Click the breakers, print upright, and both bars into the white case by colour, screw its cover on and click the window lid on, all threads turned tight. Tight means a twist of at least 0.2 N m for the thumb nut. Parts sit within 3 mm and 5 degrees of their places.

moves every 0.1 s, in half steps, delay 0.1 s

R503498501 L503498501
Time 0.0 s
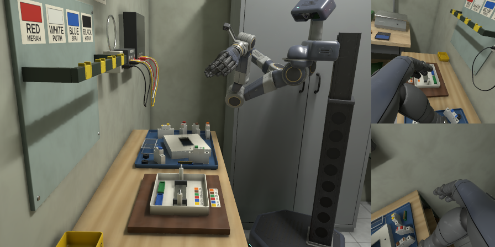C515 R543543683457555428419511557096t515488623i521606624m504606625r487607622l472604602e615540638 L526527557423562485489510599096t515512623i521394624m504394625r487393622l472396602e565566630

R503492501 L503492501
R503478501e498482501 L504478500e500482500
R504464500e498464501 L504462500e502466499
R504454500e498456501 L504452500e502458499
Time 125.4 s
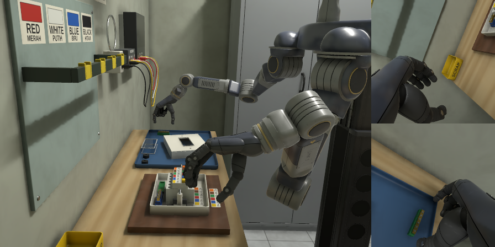C515 R476601629500600500401500516051t514501624i515591626m506543574r490540566l478539559e578558612 L513570390458586473584526452046t515484624i521423625m504422625r488422622l473420609e569590433

hold
R502518499t500505500i500496500
R501540497
R501546497i500496500
R502540499t500504500i500496500
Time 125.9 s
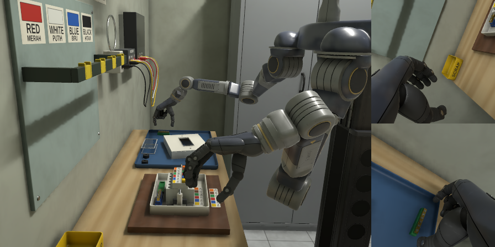C515 R476605629500600500401500516046t515505624i515588626m506543574r490540566l478539559e578560611 L513570390458586473584526452046t515484624i521423625m504422625r488422622l473420609e569590433

R502528499t500504500i500496500e498506496
R502516499t500504500i500496500
R502506499t500504500i500496500
Rt500504500i500496500
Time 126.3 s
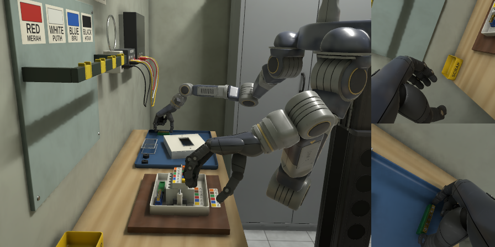C515 R476612629500600500401500516040t515509624i515584626m506543574r490540566l478539559e578562609 L513570390458586473584526452046t515484624i521423625m504422625r488422622l473420609e569590433

Ri500495500
Rt500503500i500495500
Rt501504500
Rt501507499i501494499m500500498r500500498l501500498
Rt501509499i501491499m500500497r500500497
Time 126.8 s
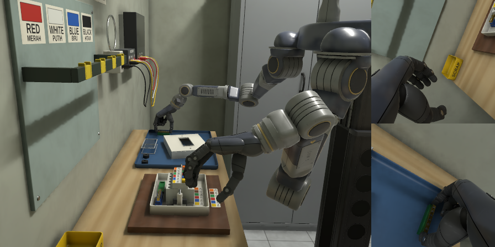C515 R476612629500600500401500516035t514511625i515580626m506543574r490540566l478539559e578562609 L513570390458586473584526452046t515484624i521423625m504422625r488422622l473420609e569590433

Rt500510499i501490499m500500497l501500497
R502496499t500511499i501489499m500500497r500500497
R504490498t500513499i501487499m500500497l500500498
R502470495t501514498i501486498r500501498l500501498
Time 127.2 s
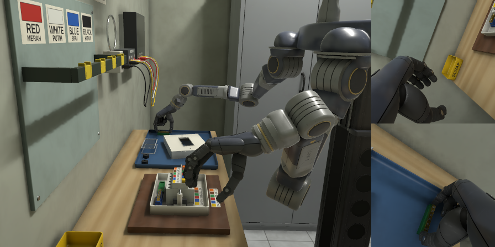C515 R476612629500600500401500516034t515513624i515579625m506543570r490540563l479539557e578562609 L513570390458586473584526452046t515484624i521423625m504422625r488422622l473420609e569590433

R503452486501498502500t501516498i501485498m500501498r500501498
R508444457506492508500t501517498i501484497m500501498r500501498l500501498
R510446428512484517500t501518498i502483497r500501498e539514499
R511464410514478522500t501519498i502481497m500500498r500501498e544528490
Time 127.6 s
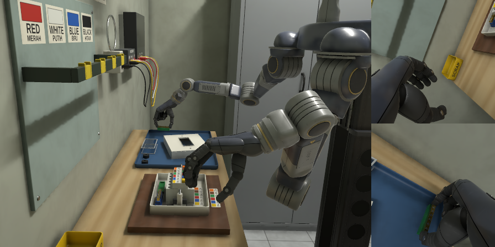C515 R476604624497600502401497513034t515513624i515579625m506544567r490541560l479540554e580561610 L513570390458586473584526452046t515484624i521423625m504422625r488422622l473420609e569590433

R511480406515476524500t501520497i502481497l500500499e541540480
R510490406513476525500t502522496i502480496m500500498r500501498e538542473
R509492411513474525500t502523496i503478496l500501499
R510492413512474523500
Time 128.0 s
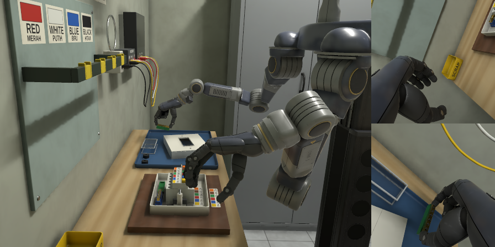C515 R477598605478597511402478494033t515513624i515578625m506544565r490542558l478541553e590569606 L513570390458586473584526453046t515484624i521423625m504422625r488422622l473420609e569590433

R511492415510474524500t501524496i502476495m500500499r500501499l500501499
R511492415510472524500
R510492413511472521500e521516484
R509490411510470518500t502524495m500501499r499500499l500500499
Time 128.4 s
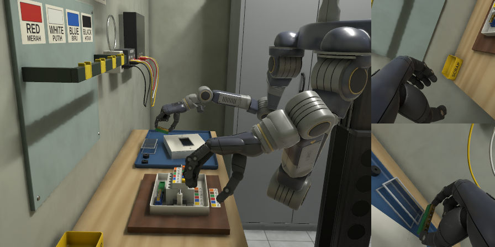C515 R478596585458590513411463472033t514513624i515578625m506544564r490543557l478542552e597577599 L513570390458586473584526452046t515484624i521423625m504422625r488422622l473420609e569590433

R510490406508468514500
R508490403506466508500
R507490396505464502500
R508488398506464499500
